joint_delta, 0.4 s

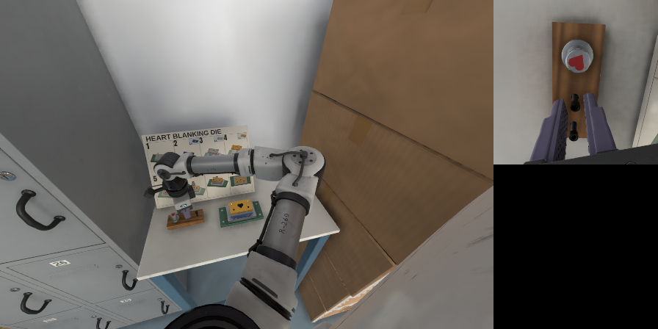R joints 61 102 -94 118 -81 81 -35, 675 -12 52, 1 1 -100, 100 2 1, 18. Torso joints 622. Base. Camera 246 -40 575, 69 -36 -63, -47 -89 0

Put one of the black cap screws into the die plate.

R501502503500504502499482 B500500500
